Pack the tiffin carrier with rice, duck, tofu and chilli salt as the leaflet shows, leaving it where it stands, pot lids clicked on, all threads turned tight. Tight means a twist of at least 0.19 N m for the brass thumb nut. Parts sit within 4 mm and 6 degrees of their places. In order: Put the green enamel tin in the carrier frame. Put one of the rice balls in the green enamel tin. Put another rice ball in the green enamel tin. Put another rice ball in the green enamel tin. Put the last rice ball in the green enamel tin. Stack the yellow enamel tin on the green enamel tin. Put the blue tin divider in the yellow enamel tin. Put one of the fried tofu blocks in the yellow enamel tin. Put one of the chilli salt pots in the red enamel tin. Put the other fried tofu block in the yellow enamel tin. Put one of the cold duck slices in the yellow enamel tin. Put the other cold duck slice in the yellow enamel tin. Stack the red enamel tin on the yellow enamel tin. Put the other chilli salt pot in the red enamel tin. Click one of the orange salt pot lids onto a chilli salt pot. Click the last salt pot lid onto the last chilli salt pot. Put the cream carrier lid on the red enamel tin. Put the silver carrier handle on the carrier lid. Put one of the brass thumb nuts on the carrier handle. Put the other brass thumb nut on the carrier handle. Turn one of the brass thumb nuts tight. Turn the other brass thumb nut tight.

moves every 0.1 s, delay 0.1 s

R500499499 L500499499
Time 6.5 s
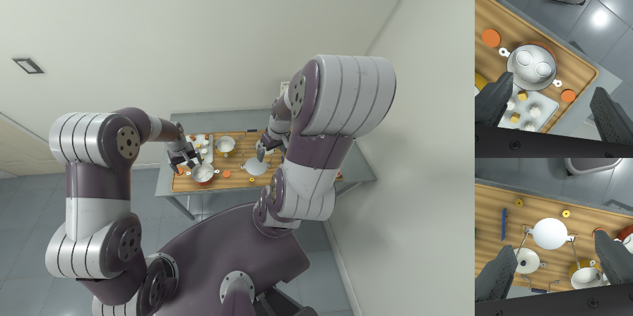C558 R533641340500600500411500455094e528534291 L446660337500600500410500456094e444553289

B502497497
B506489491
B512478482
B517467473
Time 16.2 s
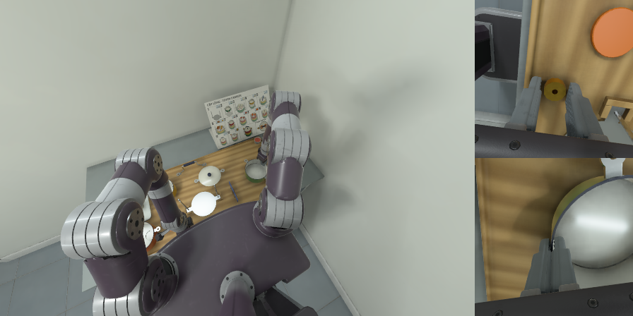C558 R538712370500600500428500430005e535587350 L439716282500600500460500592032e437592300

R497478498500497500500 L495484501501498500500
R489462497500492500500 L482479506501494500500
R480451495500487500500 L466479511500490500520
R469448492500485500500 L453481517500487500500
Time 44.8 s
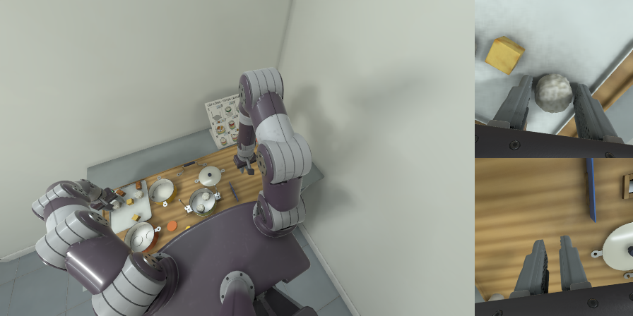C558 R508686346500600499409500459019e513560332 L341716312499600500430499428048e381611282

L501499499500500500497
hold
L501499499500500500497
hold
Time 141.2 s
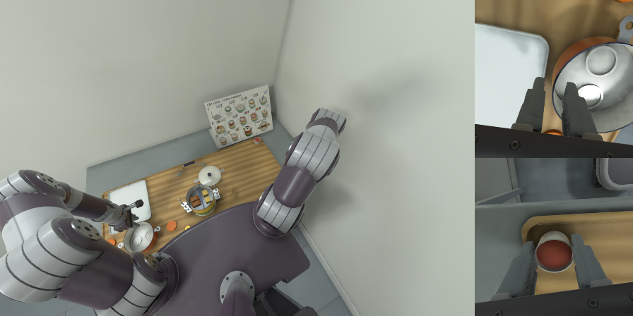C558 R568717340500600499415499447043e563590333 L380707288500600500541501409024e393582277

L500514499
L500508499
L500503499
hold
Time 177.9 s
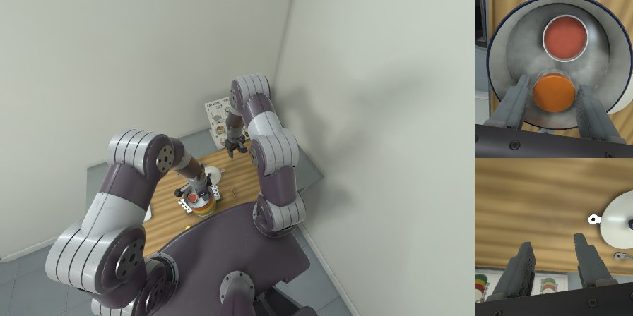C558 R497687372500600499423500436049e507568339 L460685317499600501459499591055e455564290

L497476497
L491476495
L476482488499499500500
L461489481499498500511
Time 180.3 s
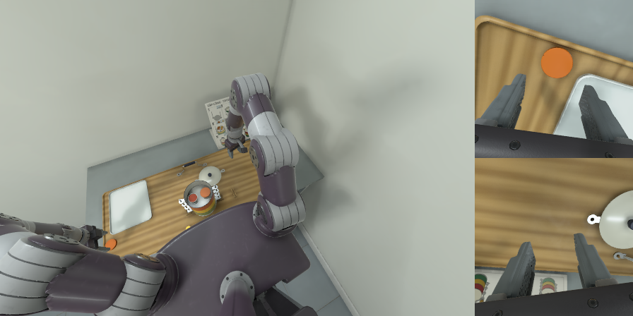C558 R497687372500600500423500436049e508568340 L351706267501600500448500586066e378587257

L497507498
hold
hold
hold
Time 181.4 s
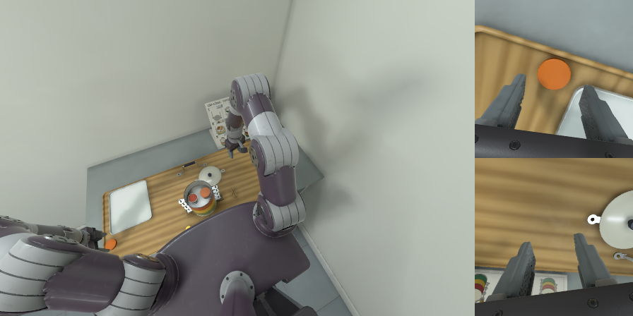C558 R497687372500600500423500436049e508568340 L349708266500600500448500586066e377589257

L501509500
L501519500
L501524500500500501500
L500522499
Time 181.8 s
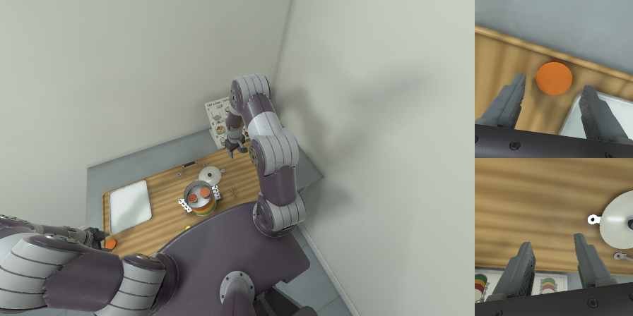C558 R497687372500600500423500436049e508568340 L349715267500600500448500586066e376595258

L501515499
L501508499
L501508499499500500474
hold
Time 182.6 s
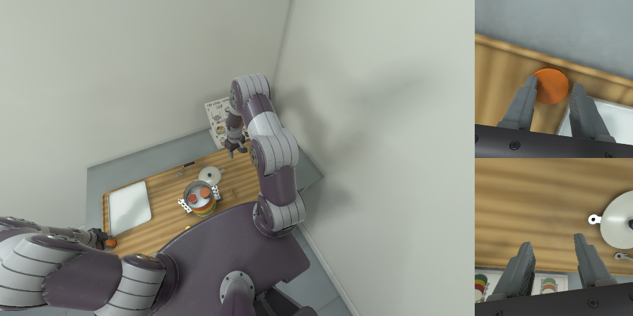C558 R496687372500600500423500436049e507568340 L347718267497600502449497586041e375597257

hold
L503501497
L502495498498500498474
L502493497
L502492497
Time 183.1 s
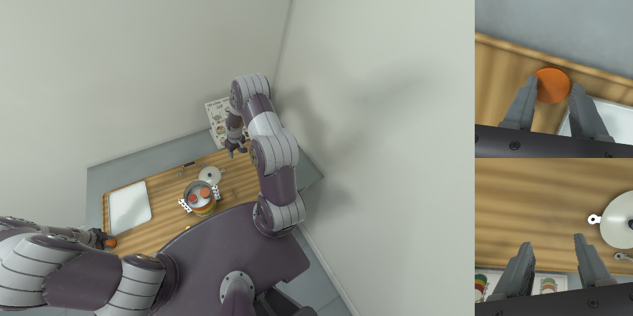C558 R497687372500600500423500436049e508568340 L349717267499600501449498586023e376595258

L503496496
L502501497
L502504498
L501504499
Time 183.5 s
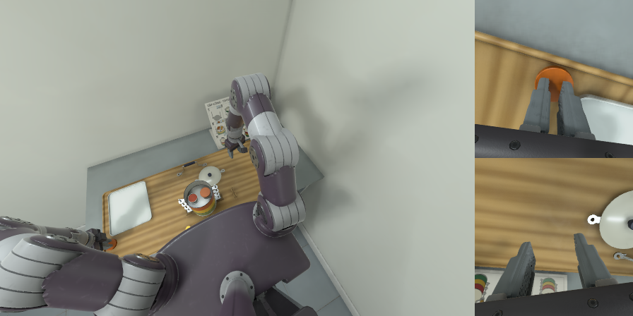C558 R497687372500600500423500436049e508568340 L349716266499600500449499586015e375596257

L501503499
hold
L501499500
hold
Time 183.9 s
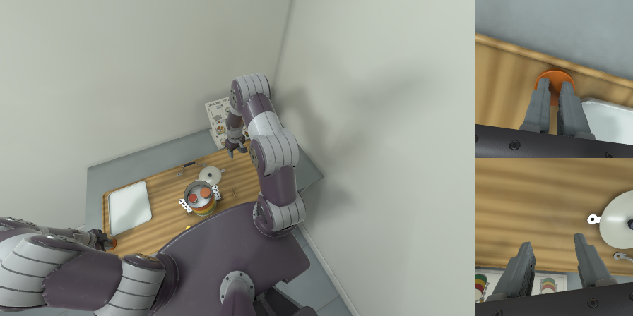C558 R497687372500600500423500436049e508568340 L349718266499600500449499586015e375597257

hold
L501500499
hold
L501501499
hold
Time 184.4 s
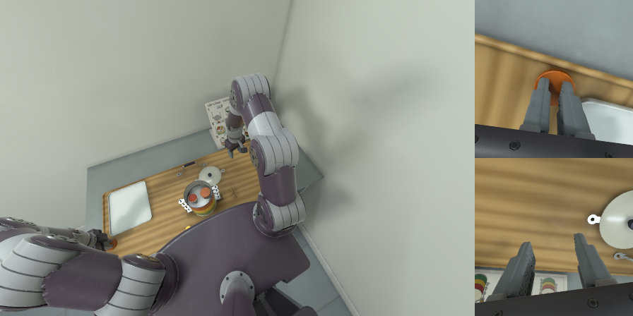C558 R497687372500600500423500436049e508568340 L349718266499600500449499586015e375597257

L502501498
L504501497
L506501494
L508501491
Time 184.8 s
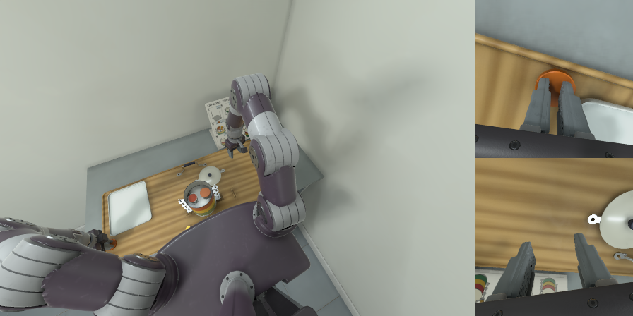C558 R497687372500600500423500436049e508568340 L350718265499600501449499586014e375597256

L508501489
L507501490
L506501492
L504501495
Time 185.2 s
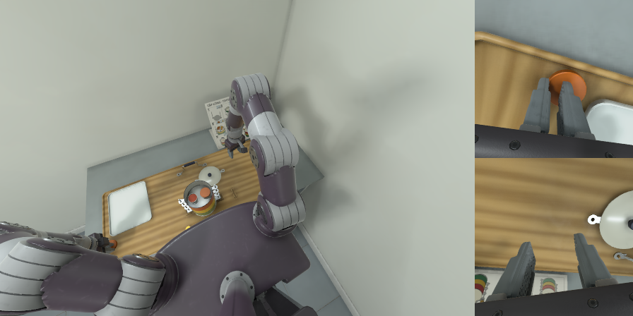C558 R497687372500600500423500436049e508568340 L352718262499600501449499586015e375596255

L503501497
hold
hold
L502496498
L502492498499500499540
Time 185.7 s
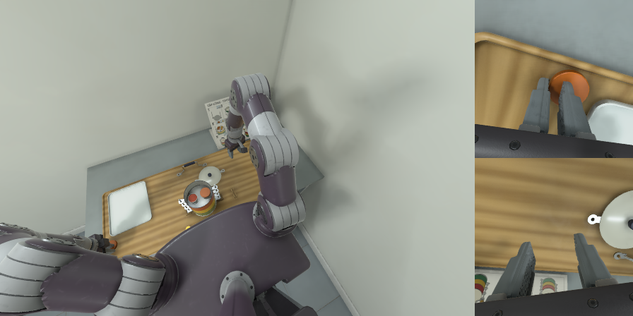C558 R497687372500600500423500436049e508568340 L353718261499600501449499586015e376595254

L498492501499503500540
L498495504500508500524
L497498507500513500500
L496498508499516500500
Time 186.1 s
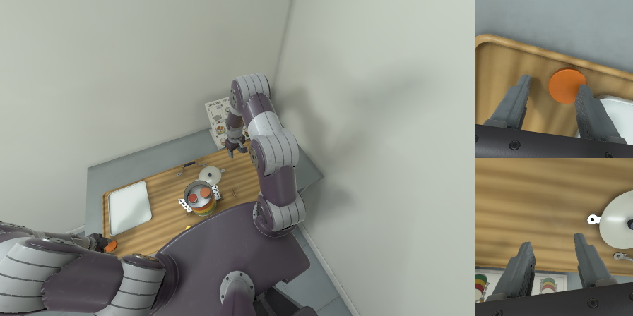C558 R497687372500600500423500436049e508568340 L352716262499600500455500590056e376594255

L497498506499513500500
L498498504500508500500
L499499502501504500500
hold
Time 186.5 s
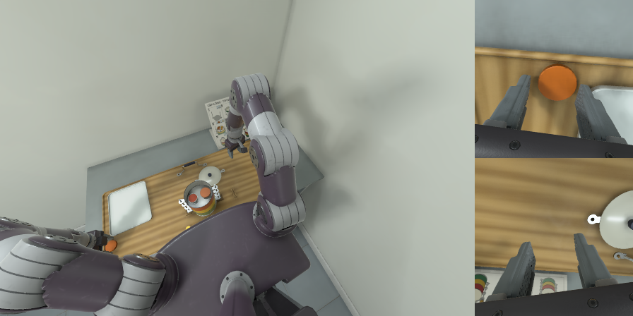C558 R497687372500600500423500436049e508568340 L351716264500600499471501596056e376594257

L501503499500500500500
L501506499
L502507500
L501506500
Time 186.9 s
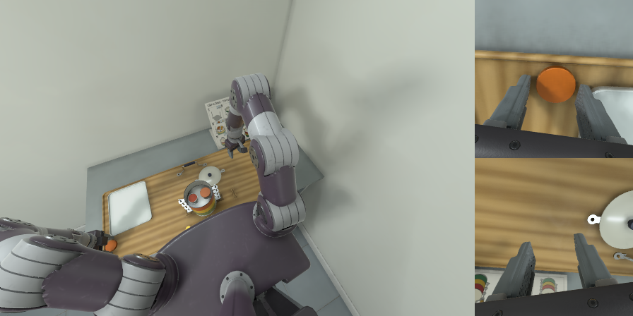C558 R497687372500600500423500436049e508568340 L351718265500600499471501596056e375597257

L501504499
L501502499
hold
hold
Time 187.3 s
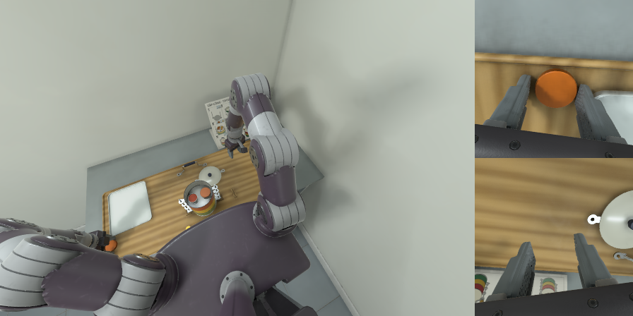C558 R497687372500600500423500436049e508568340 L351720264500600499471501596056e375598257

L501499500500500500484
hold
hold
hold
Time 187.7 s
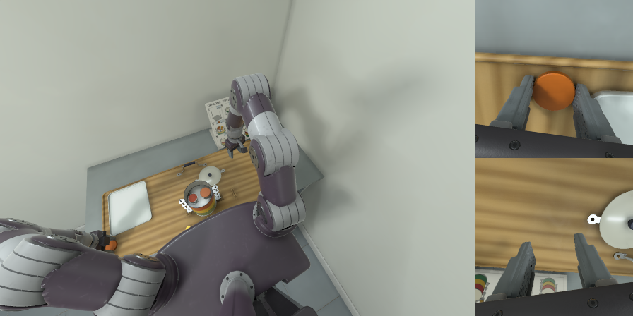C558 R497687372500600500423500436049e508568340 L351720265500600499471501596049e375598257

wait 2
L502491500
L506482502501500501500
L517473507
L529468513500499500500
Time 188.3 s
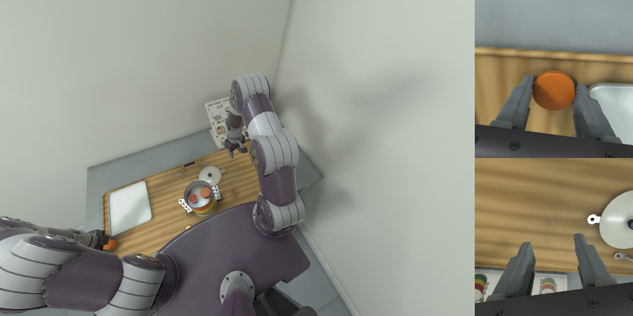C558 R497687372500600500423500436049e508568340 L354713266499600500471499596049e378591258

L539466519500498499500
L545465522500498499500
L548466522500498499500
L549468522
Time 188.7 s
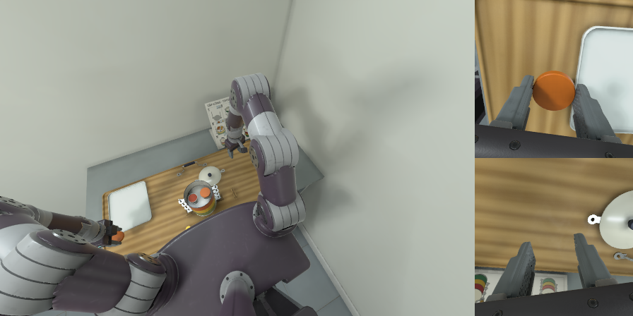C558 R497687372500600500423500436049e508568340 L371699274498600500468499595049e389575265

L549469523500498498500
L549470523
L550471524500498499500
L550471524
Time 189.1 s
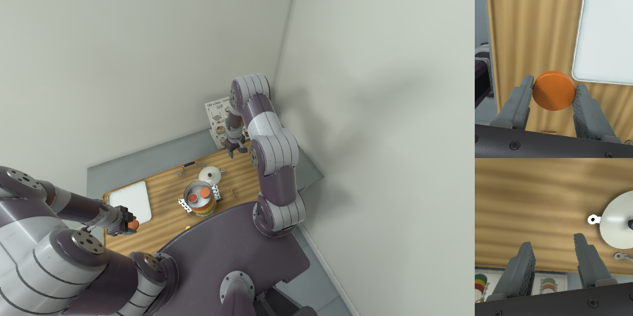C558 R497687372500600500423500436049e508568340 L392686284498600500466500594049e406562271

L551472524501498499500
L551474524
L552476525500498498500
L553477525
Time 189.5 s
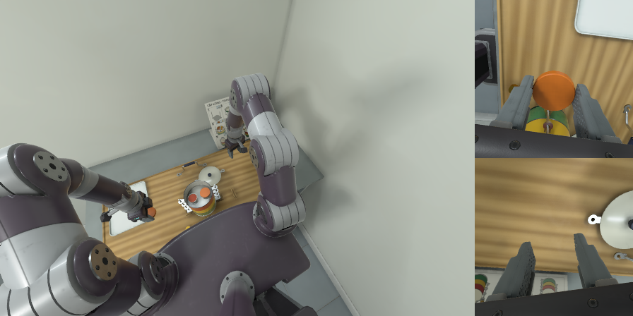C558 R497687372500600500423500436049e507568340 L413675294498600500464499593049e424553273

L554479526500498498500
L554483525
L554491525500498498500
L551499524
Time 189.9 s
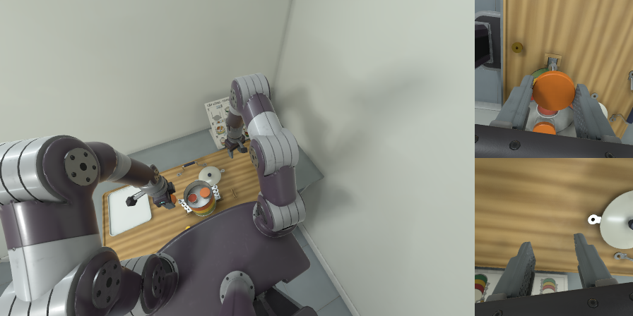C558 R497687372500600500423500436049e507568340 L435668305498600500461499592049e439549275

L540512518501499498500
L527521512501499498500
L515522506
L506516502501499499500
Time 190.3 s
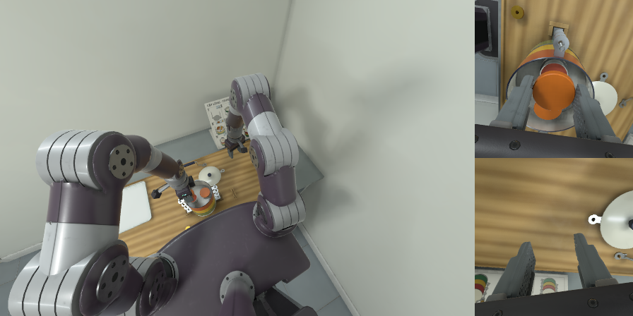C558 R496687372500600500423500436049e507568340 L447675311499600500460500592049e446555282

L502508500
hold
hold
hold
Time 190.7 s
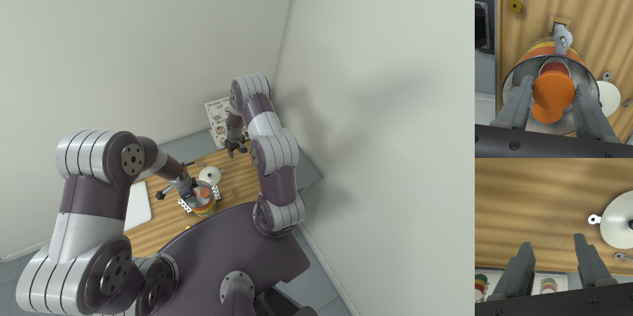C558 R497687372500600500423500436049e507568340 L448678311500600501459499591049e446557284

hold
hold
L499500499
hold
L499500498
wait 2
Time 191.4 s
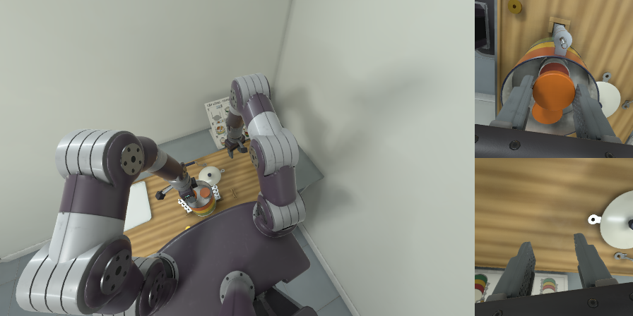C558 R497687372500600500423500436049e507568340 L448678311500600501459499591049e446557284

L500499499
L499500499
L498501498499500500500
L498503498
L498504498
L499505498
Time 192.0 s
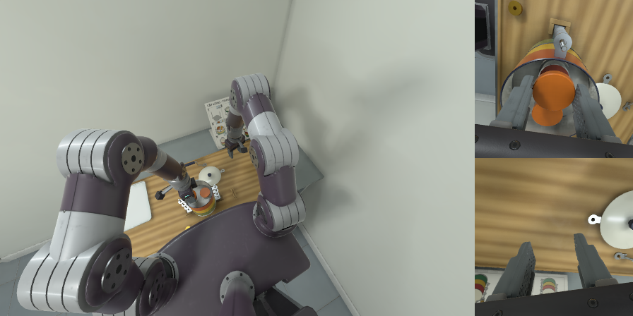C558 R497687372500600500423500436049e507568340 L447679311500600499459500591049e445558285

L500504499
L500504499
L500505499
L500505499
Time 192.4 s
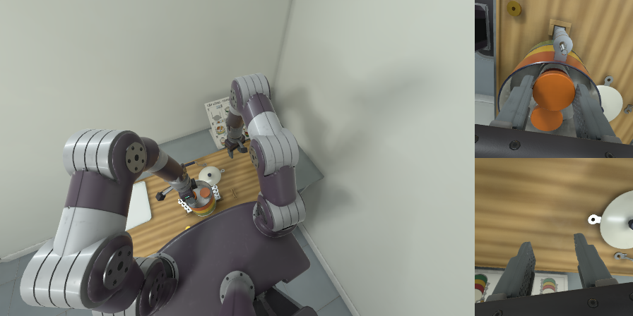C558 R497687372500600500423500436049e507568340 L447681311500600499459500591049e445559287

L500504499
L500504499
L500505499
L500505499
